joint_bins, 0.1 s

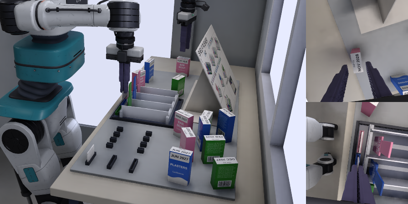R joints 95 5 -105 111 -90 75 19, 303 38 80, 0 0 -100, 100 -7 0, 2. L joints 94 64 -94 83 92 -90 3, 495 436 147, 1 0 -100, -26 -97 0, 42. Torso joints 389. Base. Camera 584 -1228 632, -12 90 -42, 99 15 5

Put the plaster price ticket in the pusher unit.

126 128 126 127 126 127 128 0 128 128 128 128 128 128 128 84 128 128 128 128
